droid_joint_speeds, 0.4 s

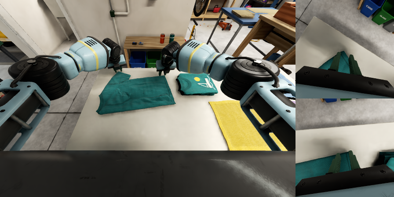R joints 110 10 -98 49 -100 62 -146, 714 -101 848, 33 5 -94, 16 -99 0, 26. L joints 111 13 -100 40 78 -64 52, 746 207 852, 35 12 -93, 32 -95 0, 26. Torso joints 409. Base. Head 0 55. Camera 185 0 1304, 57 0 -82, 0 -100 0

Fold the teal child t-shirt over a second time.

[-0.04, -0.02, -0.01, -0.02, -0.02, -0.04, 0.01, 0.76, -0.04, -0.01, 0.00, -0.01, -0.03, 0.04, 0.02, 0.76, 0.000, 0.000, 0.000, 0.000, 0.00, 0.00]
